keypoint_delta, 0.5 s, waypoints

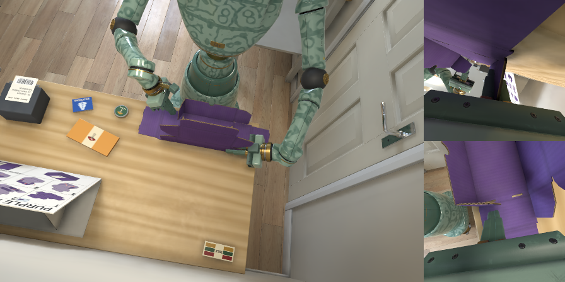R -34 896 482, 46 87 -19, -18 -12 -98, 0. L 181 915 347, -89 42 17, -15 10 -98, 3. Base. Camera 948, 12 92 38, 99 -13 0

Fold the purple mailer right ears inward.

R464494488499500500499500500 L500502501500500503499501494 B500500500
